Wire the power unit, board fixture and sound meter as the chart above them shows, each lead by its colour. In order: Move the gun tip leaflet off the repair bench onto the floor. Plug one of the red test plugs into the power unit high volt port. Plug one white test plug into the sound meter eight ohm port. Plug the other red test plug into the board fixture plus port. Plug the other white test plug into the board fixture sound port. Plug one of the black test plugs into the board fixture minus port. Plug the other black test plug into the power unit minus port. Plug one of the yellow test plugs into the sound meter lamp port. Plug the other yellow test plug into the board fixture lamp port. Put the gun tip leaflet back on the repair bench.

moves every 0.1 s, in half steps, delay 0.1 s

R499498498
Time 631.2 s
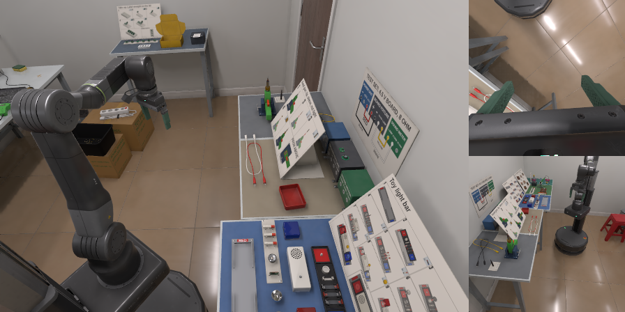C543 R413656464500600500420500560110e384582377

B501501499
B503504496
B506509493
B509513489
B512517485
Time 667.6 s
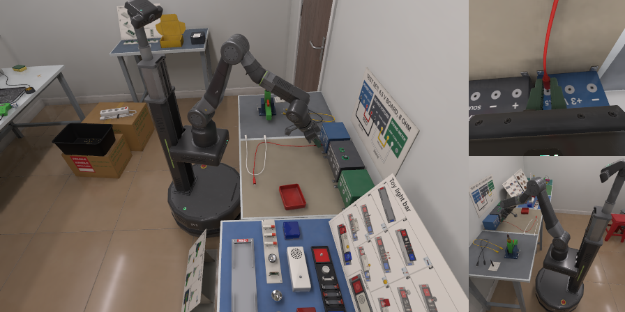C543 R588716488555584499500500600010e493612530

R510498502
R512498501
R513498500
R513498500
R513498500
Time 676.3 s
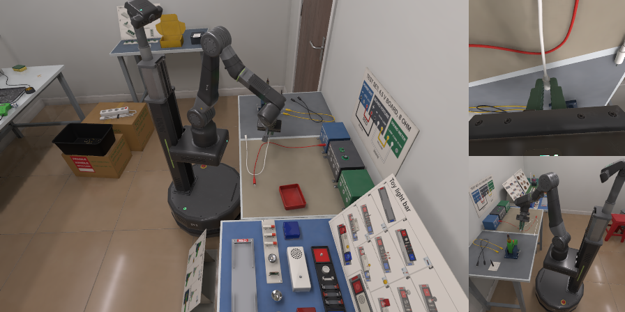C543 R533711514514585551403500526010e471602532

R562448432500536500500
R580468414502542499500
R585482407501544497500
R580490398499544498500
R573494393499544498500
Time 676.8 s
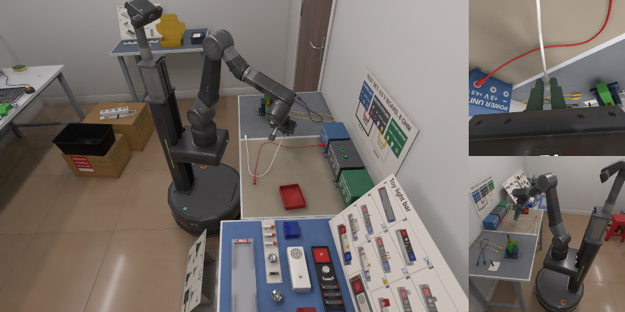C543 R554703492532584543419500559010e478606524

R562496388499544498500
R552498381499544498500
R542500380497544499500
R535502376497544499500
R527502374499544498500
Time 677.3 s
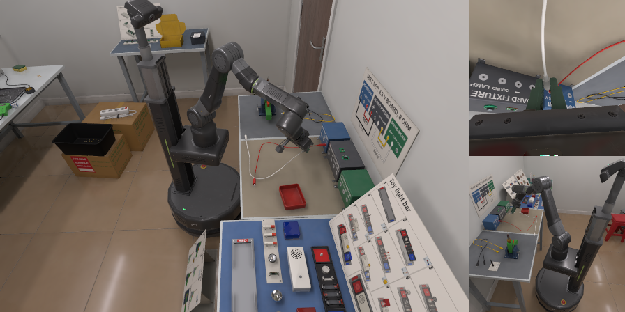C543 R567703463545585529446500584010e485613513

R522504372499544498500
R519508371499544498500
R517510375498542501500
R516514386498540501500
R515520402497536499500
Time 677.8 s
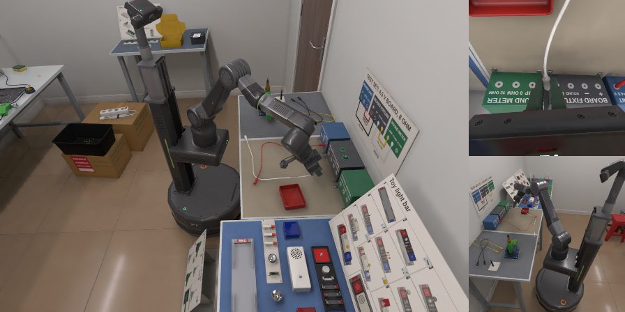C543 R574705426553585508486499599010e493626495

R518532435497526499500
R523540466499516498500
R537536488
R543524496
R536516500498502501500
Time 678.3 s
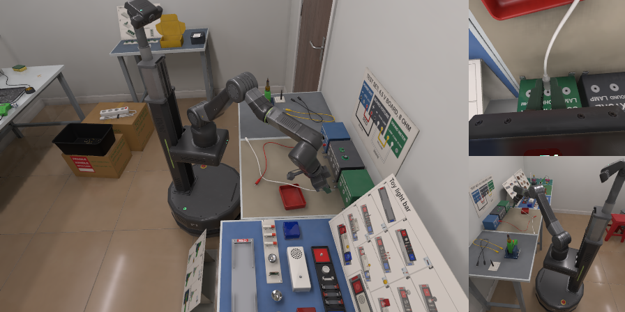C543 R582714416554584500500500600010e500636490

R526510502
hold
hold
hold
hold
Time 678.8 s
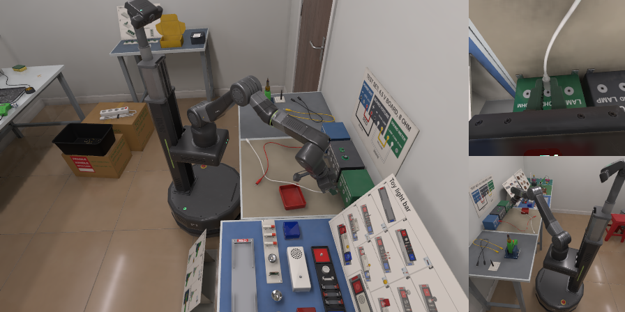C543 R586715416554584499500500600010e502638489

R501498502
R504498503
R507500501
R509498500
R510498502
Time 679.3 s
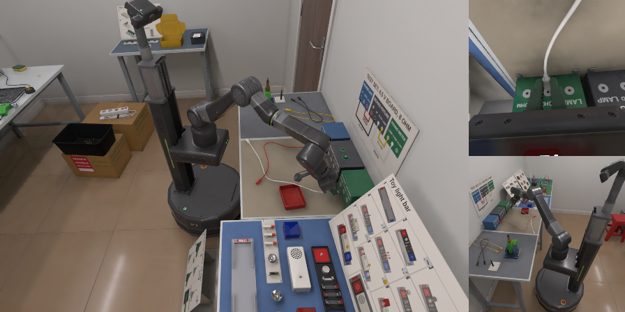C543 R587716416553584500500500600010e503639489

R510496502
R510498502
R508498503
R510498502500500500500
R512498501
